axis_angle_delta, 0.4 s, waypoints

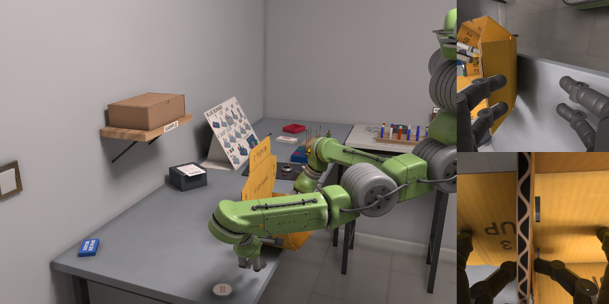R 521 -114 880, 42 -1 -91, 1 100 0, 126, tips 18 -78 146, 18 79 144, -18 6 138, -18 -7 138. L 505 269 942, -1 -74 -67, -1 67 -74, 60, tips 18 38 147, 18 -38 147, -18 -38 147, -18 38 146. Base. Camera 193 1173 1525, 38 -87 -31, -92 -40 -2

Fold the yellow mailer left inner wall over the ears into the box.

right position: -0.1 0.1 -1.3; rotation: 0.13 0.97 0.18 0.6; thumb: 0.2 1.1 0.5; index: 0.0 -0.8 0.3; middle: 0.0 -1.1 -0.5; ring: 0.0 1.0 -0.4
left position: 1.1 -0.5 -1.9; rotation: -0.38 -0.78 0.50 0.9; gripper: 6.0; thumb: 0.0 0.0 0.0; index: 0.0 0.0 0.0; middle: 0.0 0.0 0.0; ring: 0.0 0.0 0.0
base: 0.0 0.0 0.0
